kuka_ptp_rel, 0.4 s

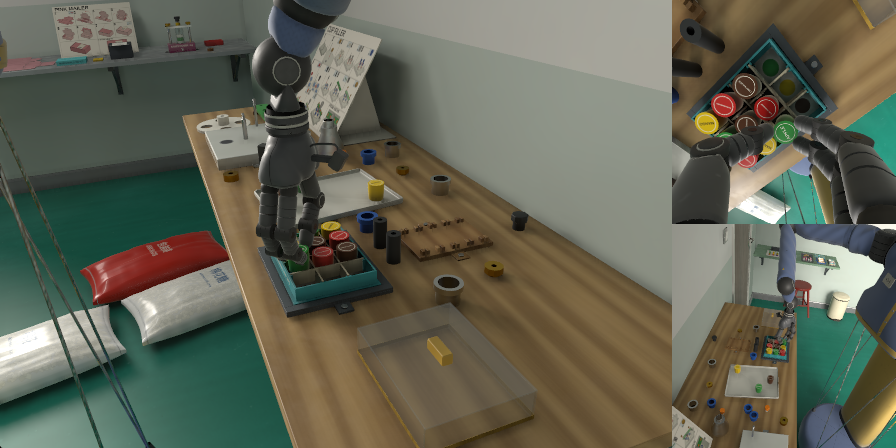R joints 86 56 -125 131 -61 -26 -50, 457 -312 70, 0 0 -100, -88 -47 0, 25, tips 0 -25 177, 15 22 178, -15 23 178. Torso joints 883. Camera 92 -931 460, 52 73 -45, 80 -59 -4

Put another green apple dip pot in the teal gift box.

PTP_REL {A1 -0.82, A2 0.02, A3 0.03, A4 -0.62, A5 0.72, A6 -0.38, A7 -0.32}
GRIP(9.4)
